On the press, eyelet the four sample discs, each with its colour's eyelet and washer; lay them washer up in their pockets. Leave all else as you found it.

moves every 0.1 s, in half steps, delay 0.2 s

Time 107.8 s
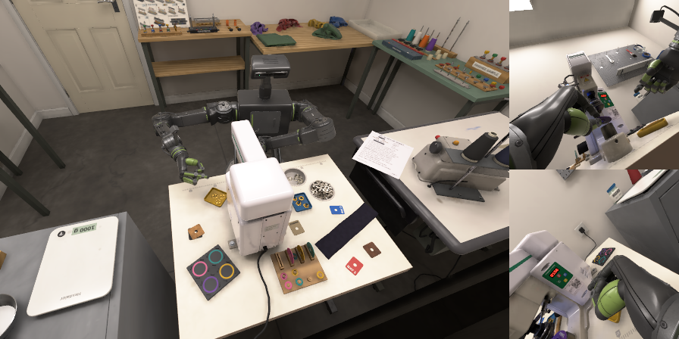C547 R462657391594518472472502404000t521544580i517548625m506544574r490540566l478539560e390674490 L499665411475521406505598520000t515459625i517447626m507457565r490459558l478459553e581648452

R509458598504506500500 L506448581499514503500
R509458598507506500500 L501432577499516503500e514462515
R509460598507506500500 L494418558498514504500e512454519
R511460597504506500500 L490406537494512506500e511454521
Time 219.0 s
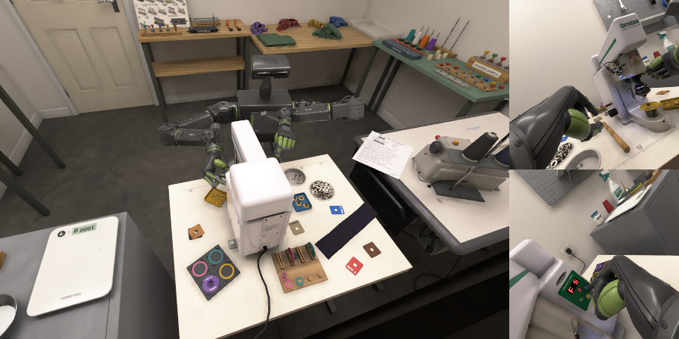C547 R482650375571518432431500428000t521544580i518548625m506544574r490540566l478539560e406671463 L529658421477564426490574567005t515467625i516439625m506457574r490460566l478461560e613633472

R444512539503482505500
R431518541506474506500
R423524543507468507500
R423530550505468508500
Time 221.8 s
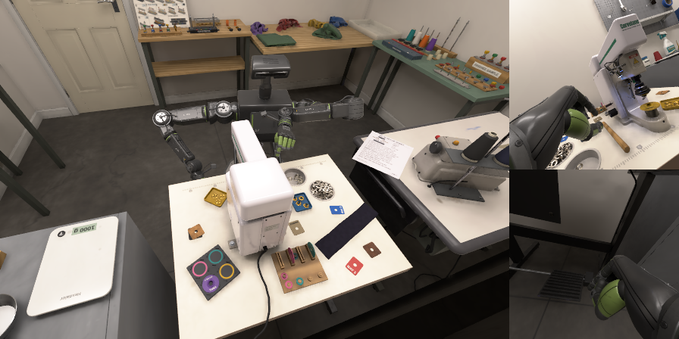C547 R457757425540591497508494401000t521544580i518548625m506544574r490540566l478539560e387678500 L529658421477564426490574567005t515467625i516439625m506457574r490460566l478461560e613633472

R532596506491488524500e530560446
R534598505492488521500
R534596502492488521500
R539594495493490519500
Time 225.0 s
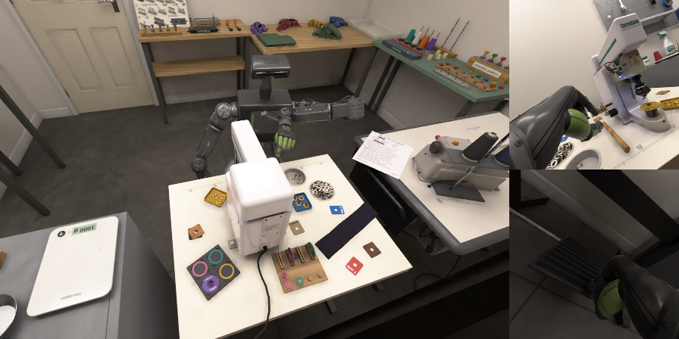C547 R486830412512599491527488404000t521544580i518548625m506544574r490540566l478539560e432730473 L529658421477564426490574567005t515467625i516439625m506457574r490460566l478461560e613633471

R497536511i499503501
R497544514501498502500i499505502
R495546515
R496548517i498507503
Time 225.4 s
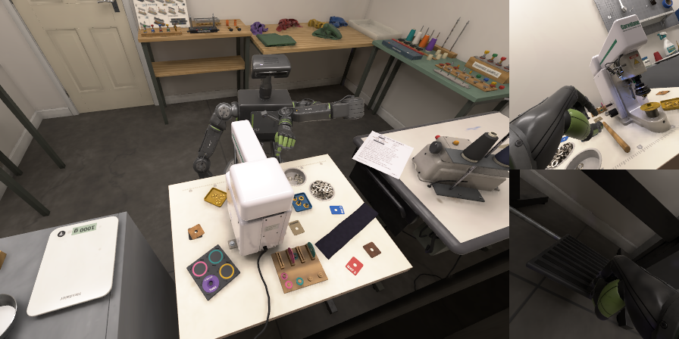C547 R486833411513599489526486405000t521544580i518542623m506544574r490540566l478539560e435733474 L529658421477564426490574567005t515467625i516439625m506457574r490460566l478461560e613633471

R496548517i497511504
R496542519i497514505
Ri497514505
Ri497515506
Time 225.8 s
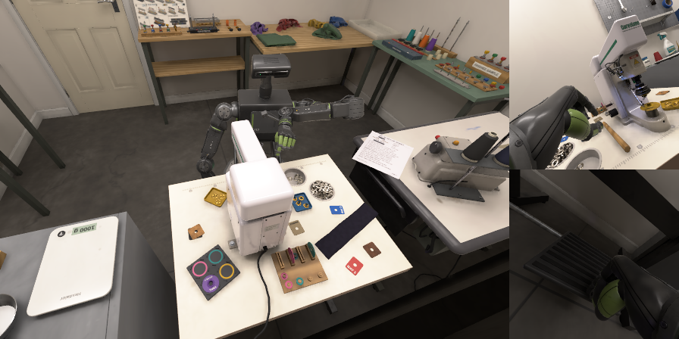C547 R486837411513598489527486405000t521544580i519538620m506544574r490540566l478539560e439737477 L529658421477563426490574567005t515467625i516439625m506457574r490460566l478461560e613633471

Ri496518506
Ri496521507
Ri495522507
Ri495523508
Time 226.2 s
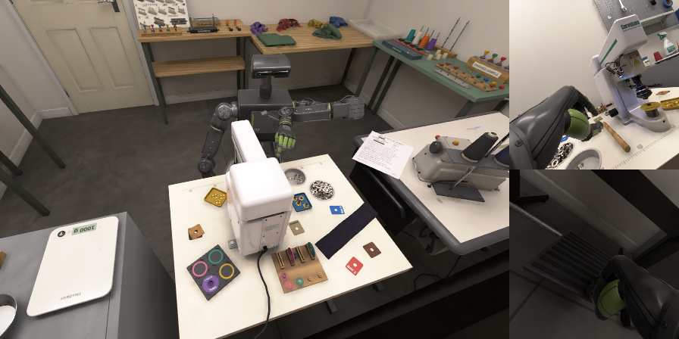C547 R486837411514598489527486405000t521544580i519538620m506544574r490540566l478539560e439737477 L529658421477563426490574567005t515467625i516439625m506457574r490460566l478461560e613633471

Ri495524508
R497526518i495525508
R499510513i495524507
R498490508i496523506
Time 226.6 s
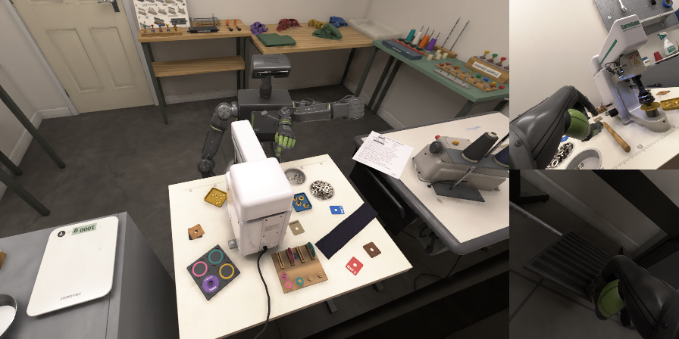C547 R486837411513599490527486405000t521544580i519539621m506544574r490540566l478539560e439737477 L529658421477563426490574567005t515467625i516439625m506457574r490460566l478461560e613633471

R499472503i496520505
R498458501i496519504
R494438506i498512503e450452480
R489408512i501496499e431434480
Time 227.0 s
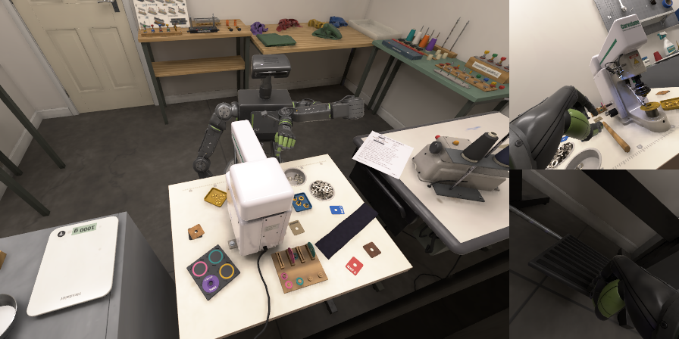C547 R486831412513599490527487405000t521544580i517549625m506544574r490540566l478539560e433732474 L529658421477564426490574567005t515467625i516439625m506457574r490460566l478461560e613633471

R470408531i501491498e422432499
R455416545502500499500i501492498e420436519
R447418547i501495499e420434531
R446418546502502496500e426434537
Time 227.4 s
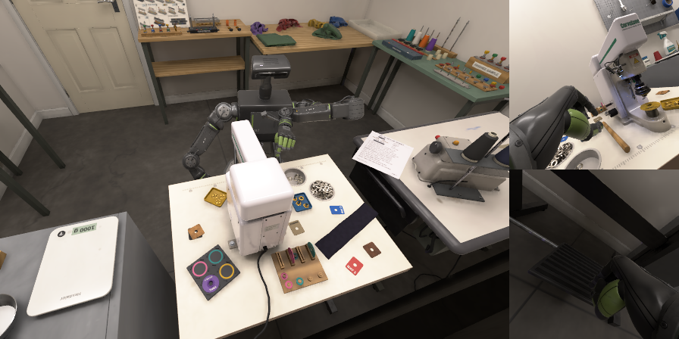C547 R482815415512599490527487405000t521544580i516553626m506544574r490540566l478539560e419721472 L529658421477564426490574567005t515467625i516439625m506457574r490460566l478461560e613633472

R450412536503504493500e432430538
R452408525504506491500e438426541
R457404515505508485500e445424541
R463400504507510481500
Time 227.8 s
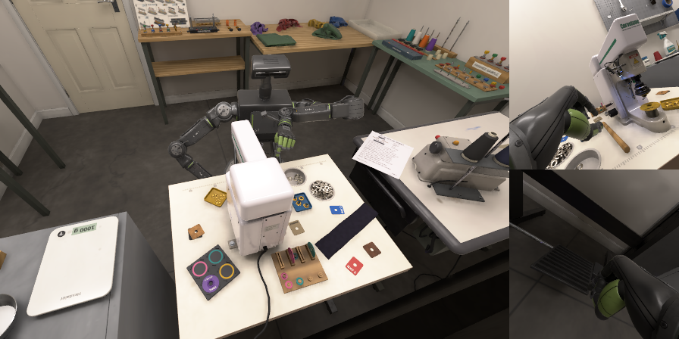C547 R471797424514599491525487404000t521544580i517548625m506544574r490540566l478539560e403706479 L529658421477564426490574567005t515467625i516439625m506457574r490460566l478461560e613633471

R467398497508510479500
R470398493508512479500
R470400493508512479500
R470400493507512477500
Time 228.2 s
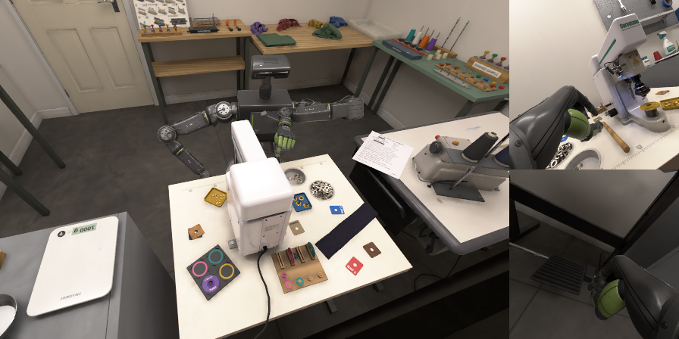C547 R463776426526596494517489402000t521544580i517548625m506544574r490540566l478539560e393690488 L529658421477564426490574567005t515467625i516439625m506457574r490460566l478461560e613633472

R469400491509512476500
R469400491510512478500
R470400493507512477500
R472398494506512475500
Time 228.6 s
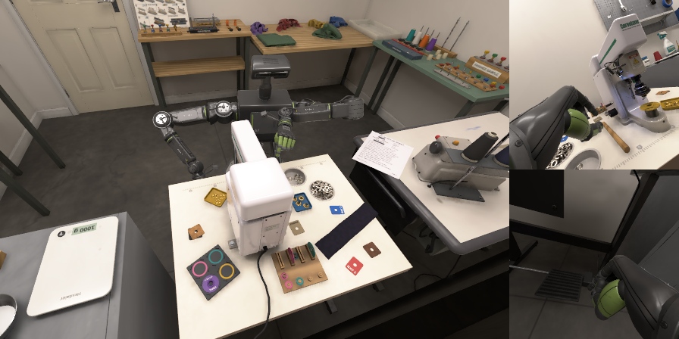C547 R456754424541591496506493400000t521544580i517548625m506544574r490540566l478539560e387678500 L529658421477564426490574567005t515467625i516439625m506457574r490460566l478461560e613633472

R474398493506512475500
R477398493505510474500
R479400492501510471500e498496542
R480400491497510469500
